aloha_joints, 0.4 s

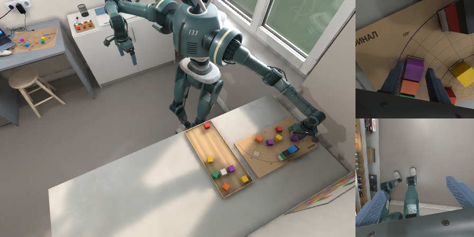R joints 103 62 -87 127 -76 98 -114, 348 -229 355, 0 0 -100, 0 -100 0, 110. L joints -47 38 71 55 57 -80 -44, -74 726 42, 0 0 -100, 57 -82 0, 42. Torso joints 484. Base. Camera 763 606 1050, -37 -40 -83, -70 72 -3
[-0.814, 0.662, 1.244, 0.952, 0.994, -1.388, -0.767, 0.38, 1.798, 1.077, -1.516, 2.212, -1.330, 1.707, -1.987, 1.00, 0.484, 0.000, 0.000, 0.000]

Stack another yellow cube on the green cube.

[-0.904, 0.655, 1.344, 1.223, 1.018, -1.581, -0.543, 0.38, 1.798, 1.076, -1.517, 2.211, -1.330, 1.707, -1.987, 1.00, 0.484, 0.000, 0.000, 0.000]
